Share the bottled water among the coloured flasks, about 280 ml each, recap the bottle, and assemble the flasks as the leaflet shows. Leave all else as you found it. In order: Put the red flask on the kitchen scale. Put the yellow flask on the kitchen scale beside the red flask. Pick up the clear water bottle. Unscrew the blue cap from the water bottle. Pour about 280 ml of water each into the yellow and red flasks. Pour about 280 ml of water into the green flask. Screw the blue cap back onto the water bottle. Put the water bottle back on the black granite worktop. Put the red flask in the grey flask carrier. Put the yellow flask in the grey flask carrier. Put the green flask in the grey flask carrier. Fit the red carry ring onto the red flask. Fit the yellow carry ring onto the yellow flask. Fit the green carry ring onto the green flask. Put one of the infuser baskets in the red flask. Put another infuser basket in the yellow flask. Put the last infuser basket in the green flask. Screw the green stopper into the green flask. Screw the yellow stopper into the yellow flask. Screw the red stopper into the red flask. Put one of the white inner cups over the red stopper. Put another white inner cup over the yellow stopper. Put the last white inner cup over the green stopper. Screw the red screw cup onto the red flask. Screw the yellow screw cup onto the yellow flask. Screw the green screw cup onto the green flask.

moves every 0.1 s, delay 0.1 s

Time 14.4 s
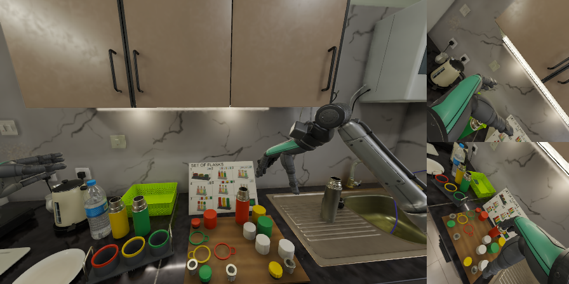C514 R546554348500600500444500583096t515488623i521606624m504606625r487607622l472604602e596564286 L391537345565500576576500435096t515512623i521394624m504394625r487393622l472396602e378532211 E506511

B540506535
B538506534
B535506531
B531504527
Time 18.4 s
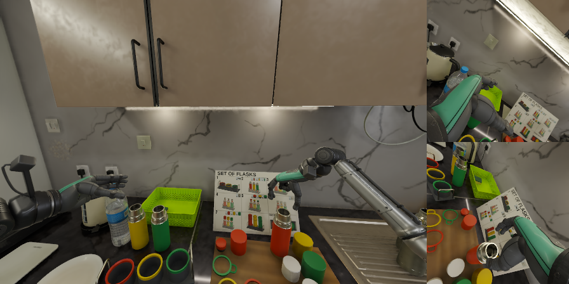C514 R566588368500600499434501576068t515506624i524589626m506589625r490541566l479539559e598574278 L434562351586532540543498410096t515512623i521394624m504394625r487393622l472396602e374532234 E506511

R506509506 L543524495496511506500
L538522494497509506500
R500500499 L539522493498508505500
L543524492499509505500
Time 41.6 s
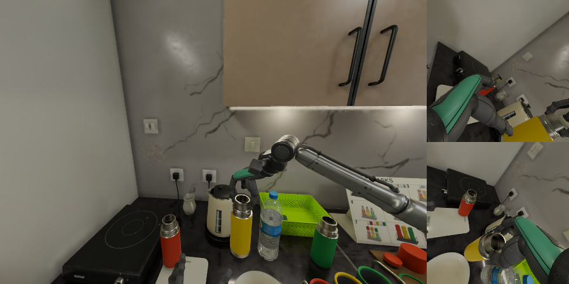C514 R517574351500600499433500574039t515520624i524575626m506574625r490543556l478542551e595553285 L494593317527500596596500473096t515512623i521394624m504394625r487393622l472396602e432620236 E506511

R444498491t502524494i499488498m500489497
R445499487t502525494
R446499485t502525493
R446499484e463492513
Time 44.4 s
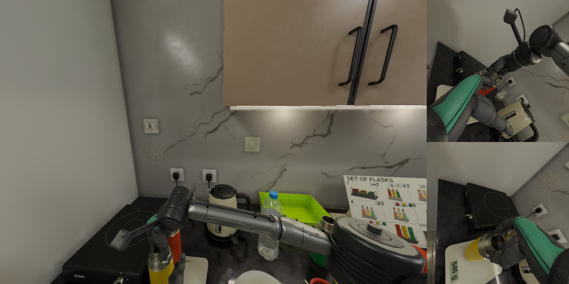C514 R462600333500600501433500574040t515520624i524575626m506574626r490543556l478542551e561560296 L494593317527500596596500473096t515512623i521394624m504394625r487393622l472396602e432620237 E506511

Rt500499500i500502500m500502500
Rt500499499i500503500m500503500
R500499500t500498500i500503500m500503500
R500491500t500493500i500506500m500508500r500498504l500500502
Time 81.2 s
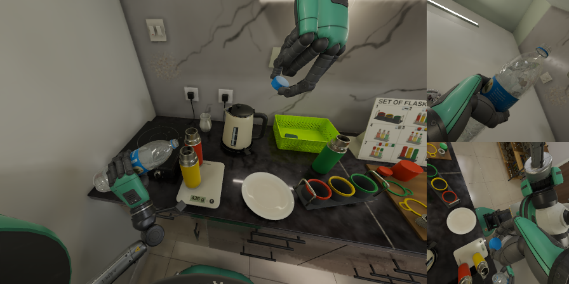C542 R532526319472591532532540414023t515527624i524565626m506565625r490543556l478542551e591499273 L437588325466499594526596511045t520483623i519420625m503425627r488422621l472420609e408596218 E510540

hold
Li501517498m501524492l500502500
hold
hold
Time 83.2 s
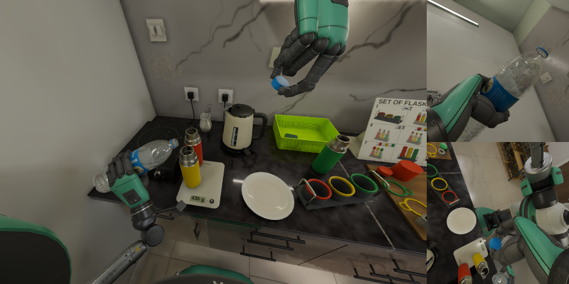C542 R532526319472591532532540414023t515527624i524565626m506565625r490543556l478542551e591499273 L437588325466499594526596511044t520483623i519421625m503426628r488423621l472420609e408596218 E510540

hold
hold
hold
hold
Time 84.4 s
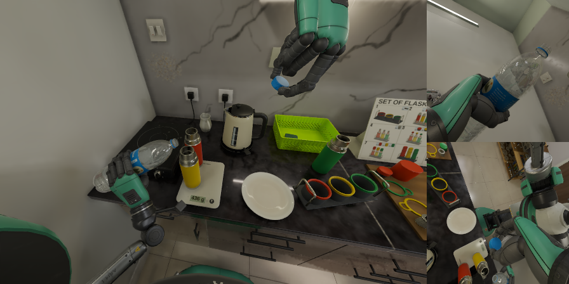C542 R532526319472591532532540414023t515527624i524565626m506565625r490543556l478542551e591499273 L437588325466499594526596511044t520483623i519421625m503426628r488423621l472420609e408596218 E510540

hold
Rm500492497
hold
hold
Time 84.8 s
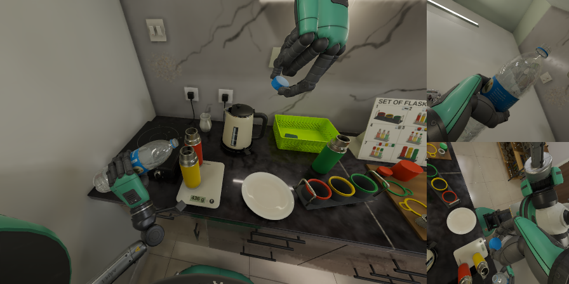C542 R532526319472591532532540414023t515527624i524565626m506565625r490543556l478542551e591499273 L437588325466499594526596511044t520483623i519421625m503426628r488423621l472420609e408596218 E510540

hold
hold
hold
hold
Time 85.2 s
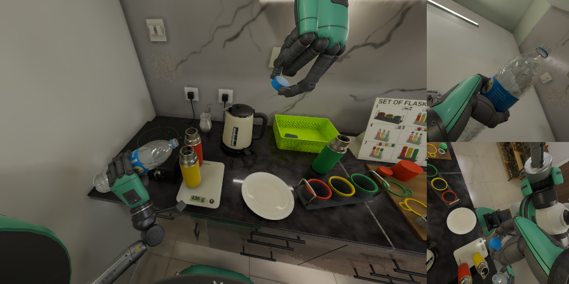C542 R532526319472591532532540414023t515527624i524565626m507565625r490543556l478542551e591499273 L437588325466499594526596511044t520483623i519421625m503426628r488423621l472420609e408596218 E510540

hold
hold
hold
hold
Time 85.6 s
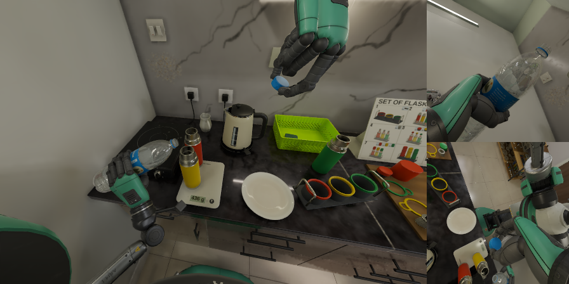C542 R532526319472591532532540414023t515527624i524565626m507565625r490543556l478542551e591499273 L437588325466499594526596511044t520483623i519421625m503426628r488423621l472420609e408596218 E510540

hold
hold
hold
hold
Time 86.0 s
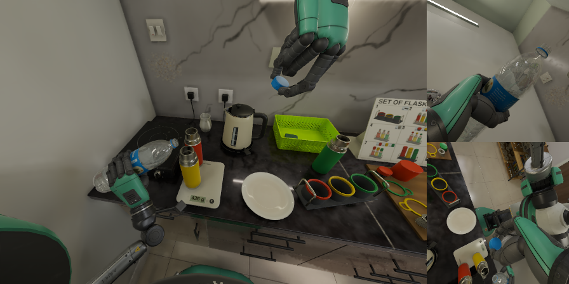C542 R532526319472591532532540414023t515527624i524565626m507565625r490543556l478542551e591499273 L437588325466499594526596511044t520483623i519421625m503426628r488423621l472420609e408596218 E510540

hold
hold
hold
hold
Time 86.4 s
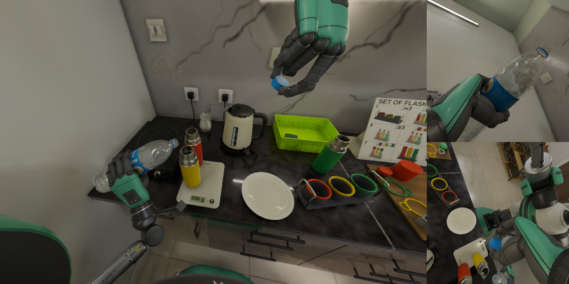C542 R532526319472591532532540414023t515527624i524565626m507565625r490543556l478542551e591499273 L437588325466499594526596511044t520483623i519421625m503426628r488423621l472420609e408596218 E510540

hold
hold
hold
hold
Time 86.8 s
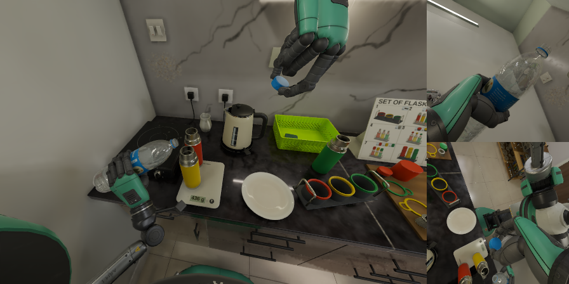C542 R532526319472591532532540414023t515527624i524565626m507565625r490543556l478542551e591499273 L437588325466499594526596511044t520483623i519421625m503426628r488423621l472420609e408596218 E510540

hold
hold
hold
hold
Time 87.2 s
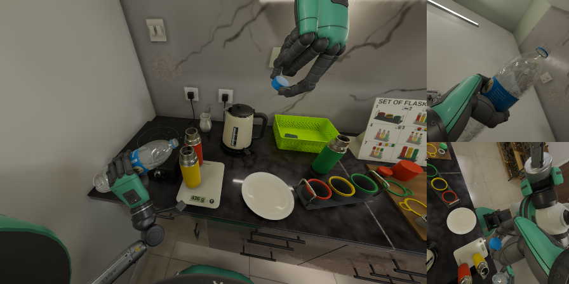C542 R532526319472591532532540414023t515527624i524565626m507565625r490543556l478542551e591499273 L437588325466499594526596511044t520483623i519421625m503426628r488423621l472420609e408596218 E510540

hold
hold
hold
hold
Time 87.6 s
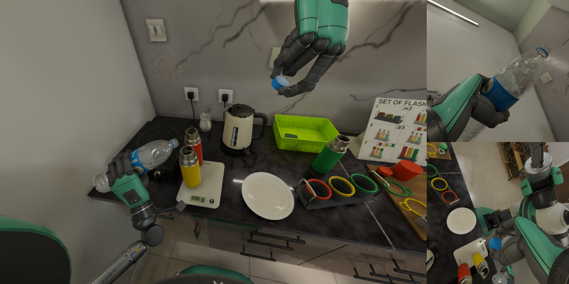C542 R532526319472591532532540414023t515527624i524565626m507565625r490543556l478542551e591499273 L437588325466499594526596511044t520483623i519421625m503426628r488423621l472420609e408596218 E510540

hold
hold
hold
hold
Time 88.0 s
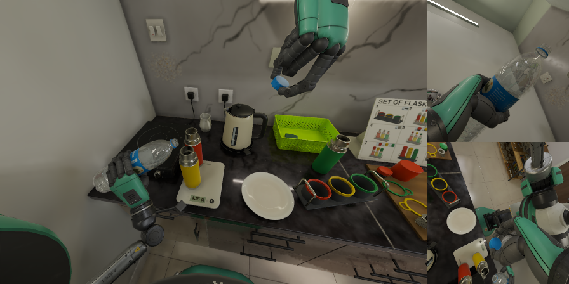C542 R532526319472591532532540414023t515527624i524565626m507565625r490543556l478542551e591499273 L437588325466499594526596511044t520483623i519421625m503426628r488423621l472420609e408596218 E510540

hold
hold
hold
hold
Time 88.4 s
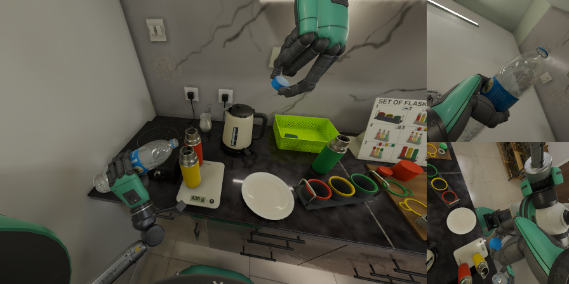C542 R532526319472591532532540414023t515527624i524565626m507565625r490543556l478542551e591499273 L437588325466499594526596511044t520483623i519421625m503426628r488423621l472420609e408596218 E510540

hold
hold
hold
hold
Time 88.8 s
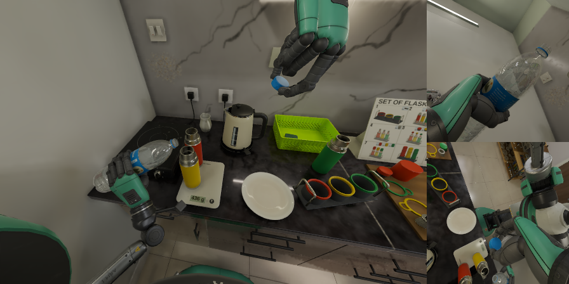C542 R532526319472591532532540414023t515527624i524565626m507565625r490543556l478542551e591499273 L437588325466499594526596511044t520483623i519421625m503426628r488423621l472420609e408596218 E510540

hold
hold
hold
hold
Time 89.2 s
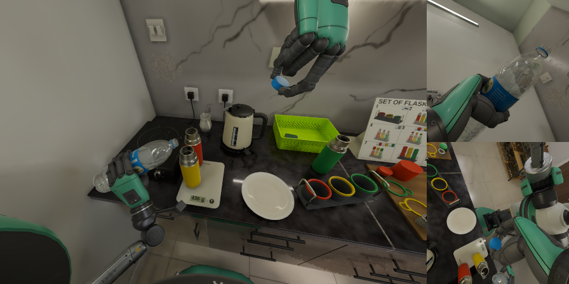C542 R532526319472591532532540414023t515527624i524565626m507565625r490543556l478542551e591499273 L437588325466499594526596511044t520483623i519421625m503426628r488423621l472420609e408596218 E510540

hold
hold
hold
hold
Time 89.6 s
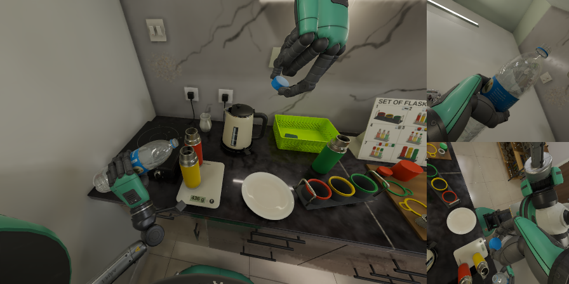C542 R532526319472591532532540414023t515527624i524565626m507565625r490543556l478542551e591499273 L437588325466499594526596511044t520483623i519421625m503426628r488423621l472420609e408596218 E510540

hold
hold
hold
hold
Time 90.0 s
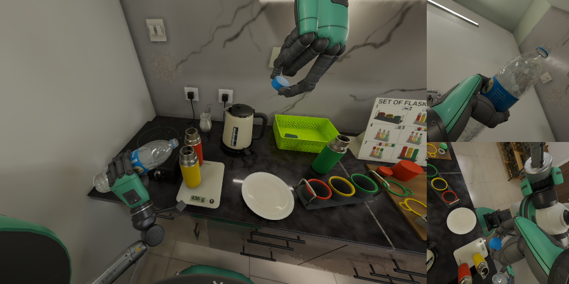C542 R532526319472591532532540414023t515527624i524565626m507565625r490543556l478542551e591499273 L437588325466499594526596511044t520483623i519421625m503426628r488423621l472420609e408596218 E510540

hold
hold
hold
hold
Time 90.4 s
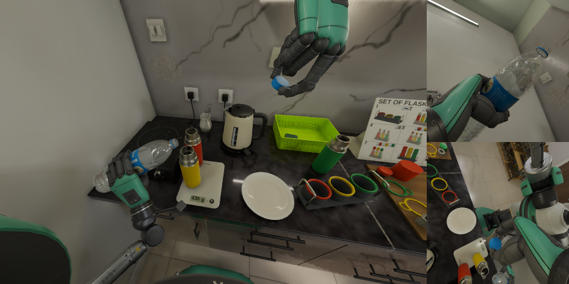C542 R532526319472591532532540414023t515527624i524565626m507565625r490543556l478542551e591499273 L437588325466499594526596511044t520483623i519421625m503426628r488423621l472420609e408596218 E510540

hold
hold
hold
hold
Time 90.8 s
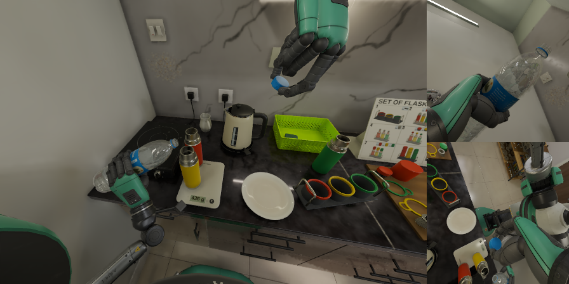C542 R532526319472591532532540414023t515527624i524565626m507565625r490543556l478542551e591499273 L437588325466499594526596511044t520483623i519421625m503426628r488423621l472420609e408596218 E510540

hold
hold
hold
hold
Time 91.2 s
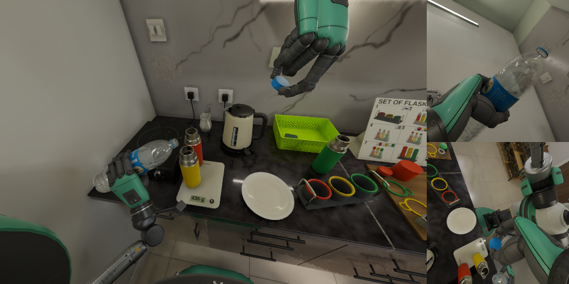C542 R532526319472591532532540414023t515527624i524565626m507565625r490543556l478542551e591499273 L437588325466499594526596511044t520483623i519421625m503426628r488423621l472420609e408596218 E510540

hold
hold
hold
hold
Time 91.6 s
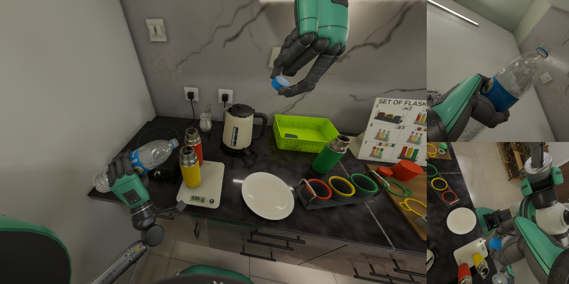C542 R532526319472591532532540414023t515527624i524565626m507565625r490543556l478542551e591499273 L437588325466499594526596511044t520483623i519421625m503426628r488423621l472420609e408596218 E510540

hold
hold
hold
hold
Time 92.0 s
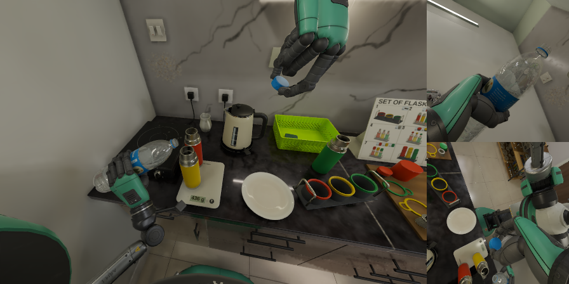C542 R532526319472591532532540414023t515527624i524565626m507565625r490543556l478542551e591499273 L437588325466499594526596511044t520483623i519421625m503426628r488423621l472420609e408596218 E510540

hold
hold
hold
L500499499497498503500
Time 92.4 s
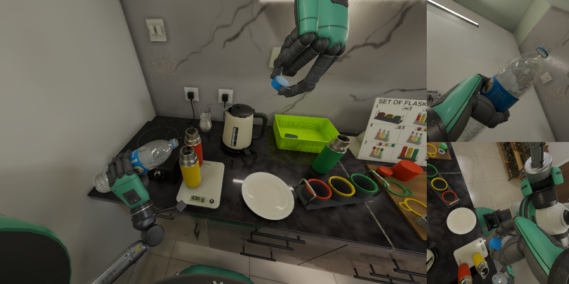C542 R532526319472591532532540414023t515527624i524565626m507565625r490543556l478542551e591499273 L437588325466499594526596511044t520483623i519421625m503426628r488423621l472420609e408596218 E510540

Rt503520494i498489496m500493498 L500500499496497506500
L500500498495497508500
L500500499495497509500
L500499499495496509500
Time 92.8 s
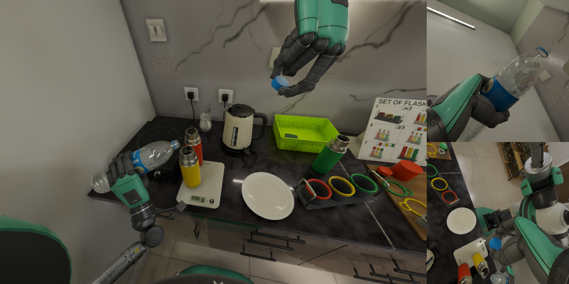C542 R532526319472591532532540414023t515527624i523565625m507566625r490543556l478542551e591499273 L437589325463501593518598506044t521483623i519421625m503426628r488423621l472420609e408595217 E510540

Rt503522493i498487496m499491497 L500498499496496508500
Rt503523493 L500496498496498507500
L500494499496499507500
Rm500491497 L500492499497500507500
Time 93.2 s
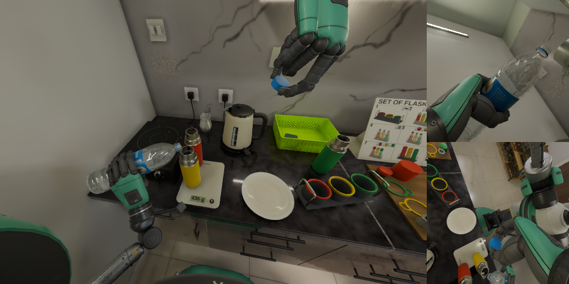C542 R532526319472591532532540414023t515527624i523565625m506565625r490543556l478542551e591499273 L437588325459501591506600502044t521483623i519421625m503426628r488423621l472420609e406594216 E510540

L499491499497500507500
Rt503521493i499488496 L499492499498500505500
Rt503520494m500492497 L500494499498500503500
Rt502519494 L501496499
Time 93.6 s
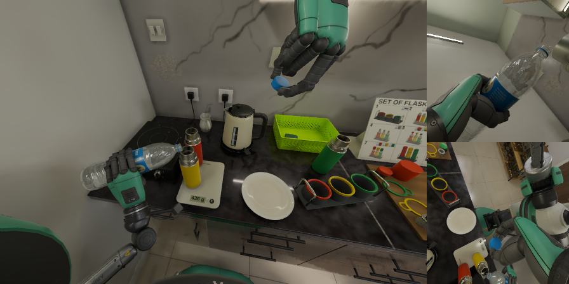C542 R532526319472591532532540414023t516527624i524565625m506565625r490543556l478542551e591499273 L436586325458500591498600499044t521483623i519421625m503426628r488423621l472420609e404592215 E510540

L500496499499500501500
Ri498489497
hold
hold
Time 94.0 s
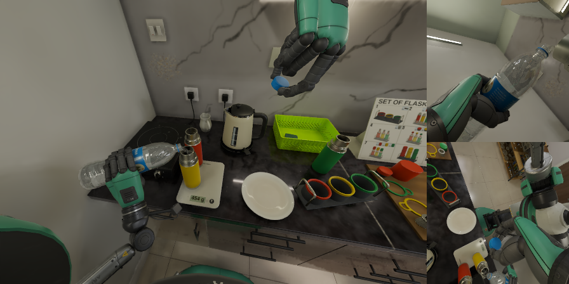C542 R532526319472591532532540414023t515527624i524565625m506566625r490543556l478542551e591499273 L436585325458500591497600498044t521483623i519421625m503426628r488423621l472420609e403591215 E510540

hold
hold
Rt502518495
hold
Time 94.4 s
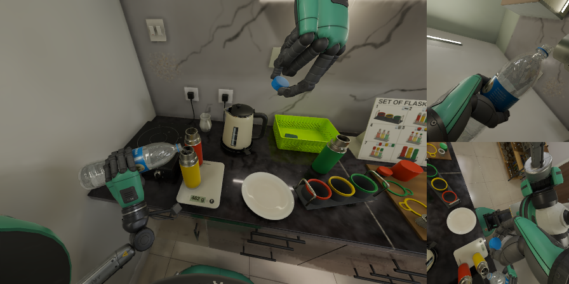C542 R532526319472591532532540414023t516527624i524565625m506566625r490543556l478542551e591499273 L436585325458500591497600498044t521483623i519421625m503426628r488423621l472420609e404591215 E510540

hold
hold
Rt502517495m500493498
L501498500499500501500
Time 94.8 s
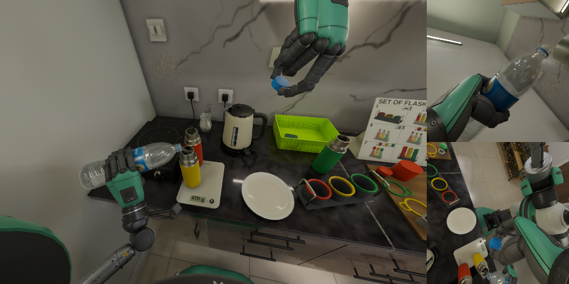C542 R532526319472591532532540414023t516527624i524565625m506566625r490543556l478542551e591499273 L436585325458500591497600498044t521483623i519421625m503426628r488423621l472420609e404591215 E510540

Ri498490497 L501497500
Rt501517495m500493497 L500496499499500501500
hold
L501497499499500501500
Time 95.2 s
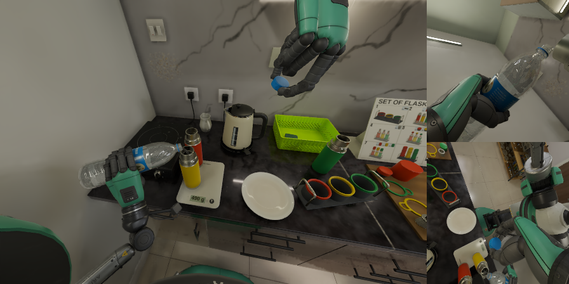C542 R532526319472591532532540414023t515527624i523565625m506566626r490543556l478542551e591499273 L436585325458500591496600498044t521483623i519421625m503426628r488423621l472420609e403591215 E510540

hold
Rt502518495i499489497m500492497
hold
hold
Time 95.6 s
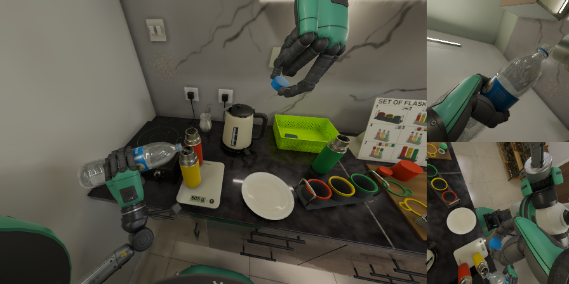C542 R532526319472591532532540414023t515527624i524565625m506566625r490543556l478542551e591499273 L436584325458500591495600497044t521483623i519421625m503426628r488423621l472420609e403591215 E510540

hold
hold
hold
L500498500
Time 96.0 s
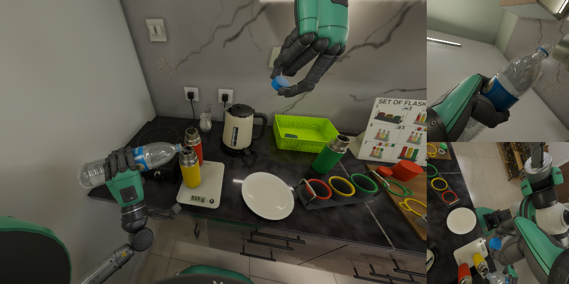C542 R532526319472591532532540414023t515527624i524565625m506566625r490543556l478542551e591499273 L436584325458500591495600497044t521483623i519421625m503426628r488423621l472420609e403591215 E510540

hold
hold
Rt502517495i498490497
hold
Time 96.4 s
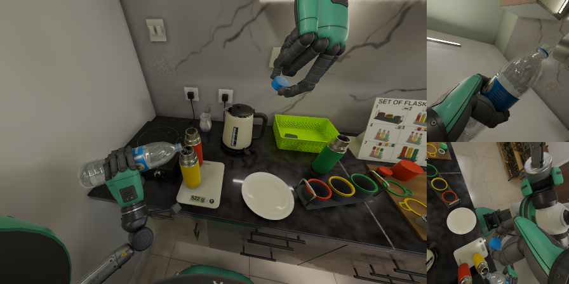C542 R532526319472591532532540414023t515527624i524565625m506566625r490543556l478542551e591499273 L436584325458500591495600497044t521483623i519421625m503426628r488423621l472420609e403591215 E510540

L500497499499500501500
hold
hold
L501497499500500501500
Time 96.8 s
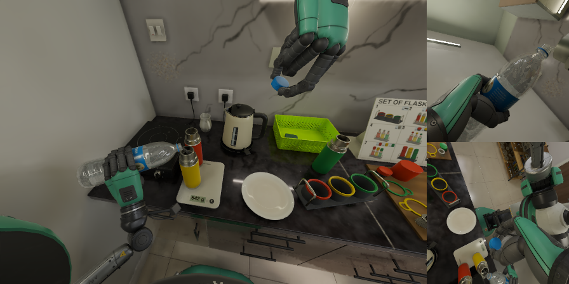C542 R532526319472591532532540414023t515527624i524565625m506566625r490543556l478542551e591499273 L436584325458500591494600497044t521483623i519421625m503426628r488423621l472420609e403590215 E510540

hold
L500497499499500501500
hold
hold
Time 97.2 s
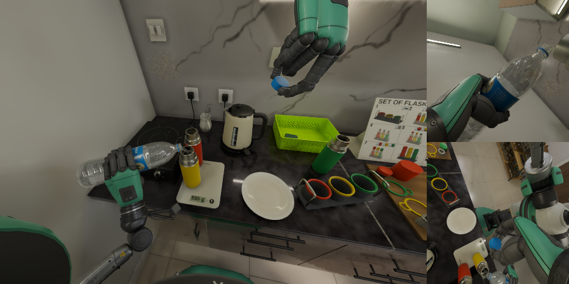C542 R532526319472591532532540414023t515527624i524565625m506566625r490543556l478542551e591499273 L436584325458500591493600497044t521483623i519421625m503426628r488423621l472420609e402590215 E510540

hold
hold
hold
hold
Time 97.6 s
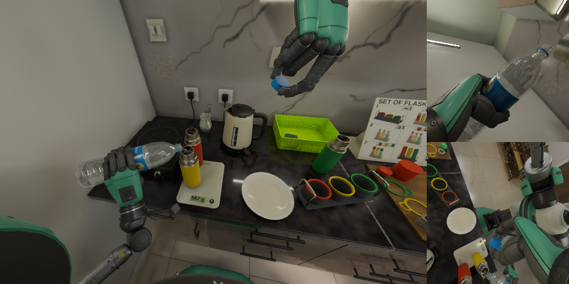C542 R532526319472591532532540414023t515527624i524565625m506566625r490543556l478542551e591499273 L436584324458500591493600497044t521483623i519421625m503426628r488423621l472420609e402590214 E510540

hold
hold
hold
hold
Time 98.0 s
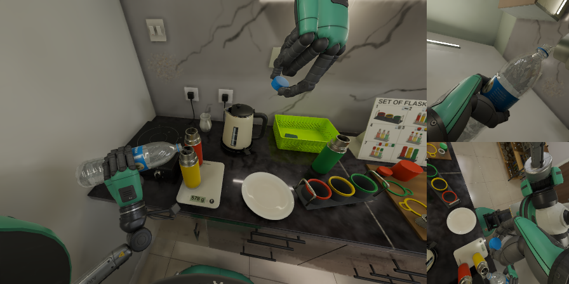C542 R532526319472591532532540414023t515527624i524565625m506566625r490543556l478542551e591499273 L436584325458500591493600497044t521483623i519421625m503426628r488423621l472420609e402590215 E510540

hold
L501498500
L501497500499500501500
hold
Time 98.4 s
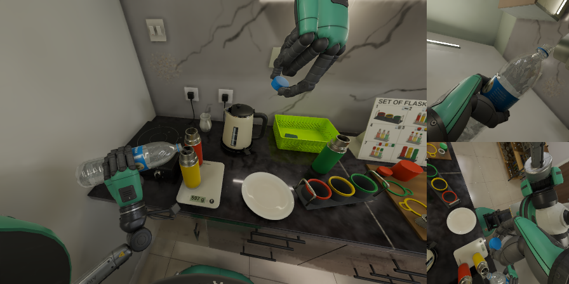C542 R532526319472591532532540414023t515527624i524565625m506566625r490543556l478542551e591499273 L436583325458500591493600497044t521483623i519421625m503426628r488423621l472420609e402590215 E510540

L500497499
hold
hold
hold
